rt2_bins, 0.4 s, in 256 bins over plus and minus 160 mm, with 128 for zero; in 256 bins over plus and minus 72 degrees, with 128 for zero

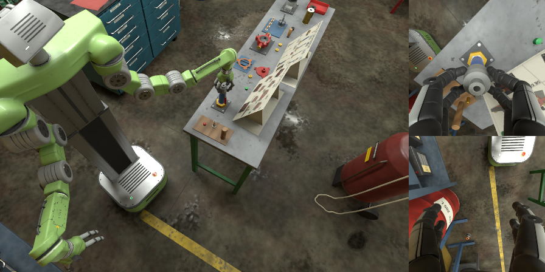R 434 -377 215, 0 0 -100, 0 100 0, 126, tips 18 -74 147, 18 74 147, -18 74 147, -18 -74 147. L 322 694 168, 0 -1 -100, 52 85 0, 34, tips 20 24 146, 18 -26 146, -18 -22 146, -18 22 146. Base. Camera 794 -93 1261, -28 37 -88, 76 65 3

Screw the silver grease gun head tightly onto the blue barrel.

0 128 128 128 128 128 128 0 128 128 128 128 128 128 128 128 128 128 128 128 128 128 146 129 128 133 168 127 133 128 128 123 128 128 122 128 128 134 128 128 128 128
